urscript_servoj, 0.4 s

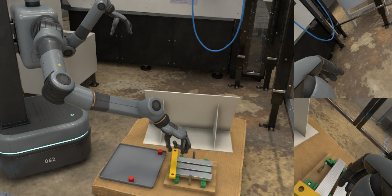R joints -18 66 -9 94 28 -41 60, 452 -596 255, 1 -1 -100, 81 -58 1, 34, tips 17 21 123, 26 72 125, 6 72 124, -13 40 67. L joints 29 22 -7 124 18 -111 25, 553 221 542, 0 0 -100, -100 0 0, 96, tips 17 13 122, 29 -106 123, 6 -107 125, -18 -107 121. Torso joints 141. Base. Camera -144 -1496 1000, 41 80 -43, 89 -45 1
servoj([-0.3157, 1.1564, -0.1586, 1.6444, 0.4970, -0.7095, 1.0501]) # right
rq_move(164) # right
set_thumb([0.017, 0.021, 0.123]) # right
set_index([0.026, 0.072, 0.125]) # right
set_middle([0.006, 0.072, 0.124]) # right
set_ring([-0.013, 0.040, 0.067]) # right
servoj([0.4978, 0.3800, -0.1162, 2.1608, 0.3164, -1.9338, 0.4336]) # left
rq_move(0) # left
set_thumb([0.017, 0.013, 0.122]) # left
set_index([0.029, -0.106, 0.123]) # left
set_middle([0.006, -0.107, 0.125]) # left
set_ring([-0.018, -0.107, 0.121]) # left
set_torso([0.141])
set_base([0.000, 0.000, 0.0000])

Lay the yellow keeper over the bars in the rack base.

servoj([-0.3411, 1.1531, -0.1493, 1.6647, 0.4884, -0.7067, 1.0566]) # right
rq_move(163) # right
set_thumb([0.017, 0.022, 0.124]) # right
set_ring([-0.014, 0.040, 0.067]) # right
set_base([0.000, 0.000, 0.0002])
